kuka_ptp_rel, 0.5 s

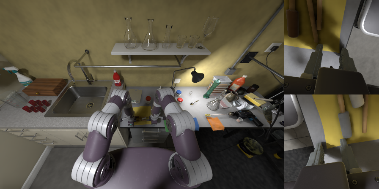R joints -13 62 21 91 -13 3 -65, 438 -107 821, 7 0 -100, 100 1 7, 35. L joints -15 58 28 88 -17 2 -58, 428 96 821, 7 -1 -100, -100 -1 -7, 36. Torso joints 824. Base. Head 0 48. Camera 23 0 1698, 67 0 -75, 0 -100 0

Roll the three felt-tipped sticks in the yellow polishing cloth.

R: PTP_REL {A1 0.05, A2 2.32, A3 -2.21, A4 -0.01, A5 3.19, A6 0.34, A7 -3.26}
L: PTP_REL {A1 0.06, A2 2.01, A3 -1.67, A4 0.10, A5 1.28, A6 -0.18, A7 -1.35}
